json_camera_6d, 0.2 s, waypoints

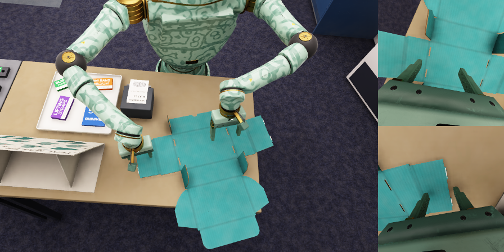R -181 116 1010, 2 45 89, -97 24 -10, 60. L 136 32 1002, 0 67 74, -97 18 -16, 90. Base. Camera 1745, 6 -46 -88
{"right": {"position": [-0.181, 0.116, 1.010], "rotation": [0.257, 0.860, -0.441, -0.966, 0.240, -0.096], "gripper": 0.060}, "left": {"position": [0.136, 0.032, 1.002], "rotation": [0.238, 0.721, -0.651, -0.971, 0.179, -0.157], "gripper": 0.090}, "base": [0.000, 0.000, 0.000]}

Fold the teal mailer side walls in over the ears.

{"right": {"position": [-0.175, 0.121, 1.024], "rotation": [0.256, 0.850, -0.461, -0.967, 0.234, -0.105], "gripper": 0.060}, "left": {"position": [0.133, 0.059, 1.053], "rotation": [0.238, 0.719, -0.653, -0.971, 0.176, -0.160], "gripper": 0.090}, "base": [0.000, 0.000, 0.000]}
